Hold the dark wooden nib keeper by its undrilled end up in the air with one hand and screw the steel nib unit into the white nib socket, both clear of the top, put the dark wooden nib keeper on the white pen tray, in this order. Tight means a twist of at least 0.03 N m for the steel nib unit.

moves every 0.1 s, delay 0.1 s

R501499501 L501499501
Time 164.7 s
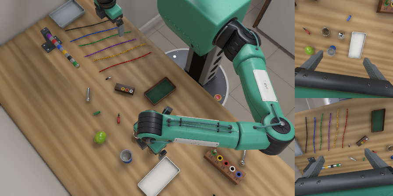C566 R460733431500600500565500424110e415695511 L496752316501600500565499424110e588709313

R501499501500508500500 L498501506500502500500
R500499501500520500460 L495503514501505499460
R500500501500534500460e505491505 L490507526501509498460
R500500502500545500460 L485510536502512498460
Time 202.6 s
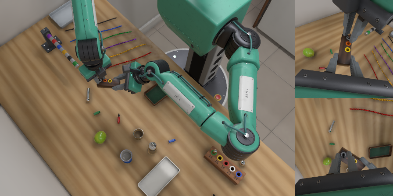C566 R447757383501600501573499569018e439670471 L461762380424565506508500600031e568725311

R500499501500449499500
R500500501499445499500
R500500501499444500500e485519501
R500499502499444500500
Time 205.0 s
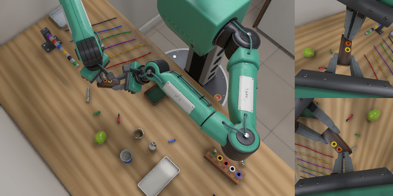C566 R447757383501600501443501418005e418701471 L461762380424565506508500600031e568725311

R500500501500516500500
R500499501500532501500
R501499501500545501500e505488500
R501499501500551501500
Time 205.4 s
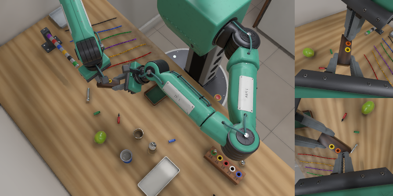C566 R447757383501600501415501448005e419698472 L461762380424565506508500600031e568725311

R501499501500555501500
R500499501500556500500e508486500
R500499501500556500500
R501499502500555501500
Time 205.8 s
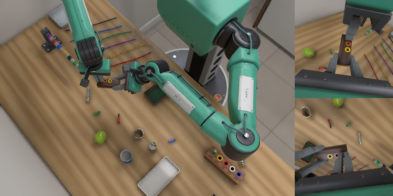C566 R447757383501600500404501526005e422691473 L461762380424565506508500600031e568725311

R501499502501556501500
R501499501501556500500e511483497
R500499501500556501500
R501499501500555501500
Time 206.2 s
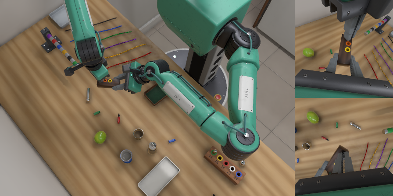C566 R447757383501600500454500589005e427684472 L461762380424565506508500600031e568725311

R501500502501555501500
R501499501501556500500e516482496
R501499501500556501500
R501499501500554501500
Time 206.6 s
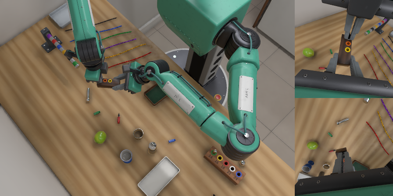C566 R447757383501600501533499594005e433676472 L461762380424565506508500600031e568725311

R501499502500549501500
R500499502500541500513
R500499501500524500500
hold
